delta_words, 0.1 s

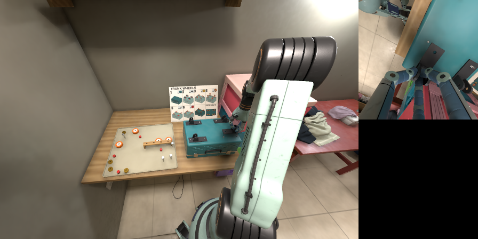R 339 534 477, 0 100 -9, -6 9 99, 1, tips 0 -10 146, 5 6 145, -7 6 144. Base. Camera 757, 0 69 72, 100 0 0

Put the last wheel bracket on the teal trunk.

R left 1 down 3 near 5 ccw 1 close 1t500516491i489486490m514490490
